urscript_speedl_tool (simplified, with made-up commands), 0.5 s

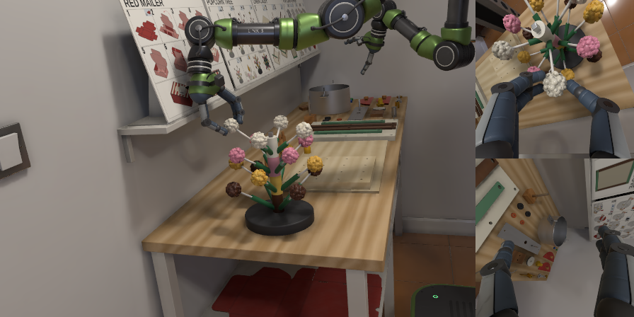R 486 199 1960, -44 52 73, -27 -86 44, 126, tips 0 -75 146, 12 74 147, -12 74 147. L -50 244 1119, 44 90 2, -75 38 -55, 31, tips 0 25 145, 12 -22 146, -12 -23 146. Base. Camera 507, -4 29 96, 99 12 0

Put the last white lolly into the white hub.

right: speedl(in_tool([0.000, 0.000, 0.000, 0.00, 0.00, 0.00]), a=5)
right: rq_move(0)
right: set_thumb([0.000, 0.000, 0.000])
right: set_index([0.000, 0.000, 0.000])
right: set_middle([0.000, 0.000, 0.000])
left: speedl(in_tool([0.009, -0.005, 0.017, 0.00, 0.00, 0.00]), a=5)
left: rq_move(223)
left: set_thumb([0.000, 0.000, 0.000])
left: set_index([0.000, 0.000, 0.000])
left: set_middle([0.000, 0.000, 0.000])
set_base([0.000, 0.000, 0.000])
